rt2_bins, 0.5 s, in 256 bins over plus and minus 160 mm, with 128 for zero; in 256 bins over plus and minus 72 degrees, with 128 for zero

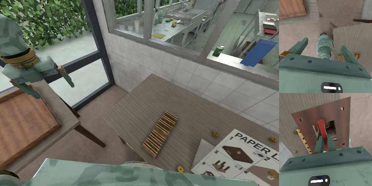R -185 -767 1098, 0 0 -100, -85 53 0, 13. L 348 364 1137, 0 0 -100, 57 -82 0, 110. Base. Camera 128 6 1413, 64 5 -77, 8 -100 0

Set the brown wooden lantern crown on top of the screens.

0 126 128 117 128 128 128 255 128 128 128 128 128 128 0 128 128 128
